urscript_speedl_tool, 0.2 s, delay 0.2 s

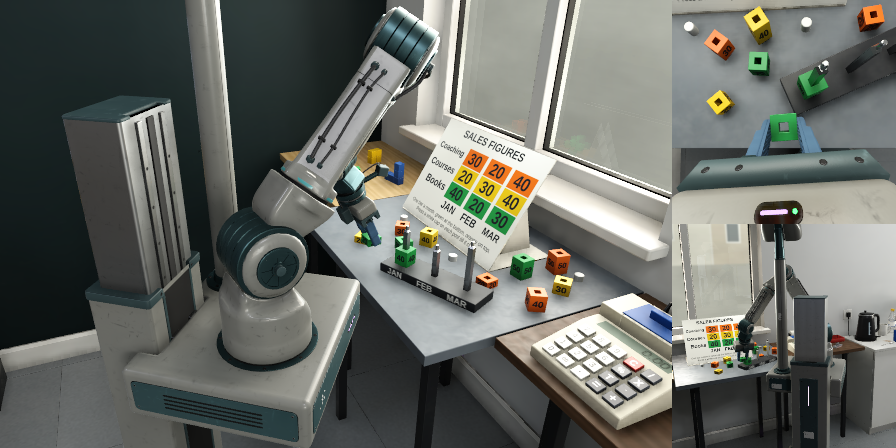R 84 567 1120, 37 91 19, 45 1 -89, 35. Base. Camera 1414, 0 43 90, 100 0 0

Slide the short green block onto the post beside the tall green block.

speedl(in_tool([0.115, 0.153, -0.084, 0.17, 0.01, -0.36]), a=5)
rq_move(197)
set_base([0.000, 0.000, 0.00])
